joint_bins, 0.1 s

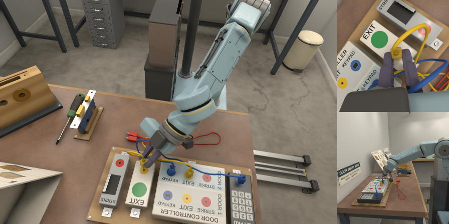R joints 73 20 -37 98 -28 31 36, -127 -556 91, -49 -52 -70, -73 68 0, 14. Torso joints 315. Base. Camera -71 -793 598, -4 63 -78, 99 14 6

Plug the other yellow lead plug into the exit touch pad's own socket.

128 128 128 128 128 128 128 1 128 128 128 128
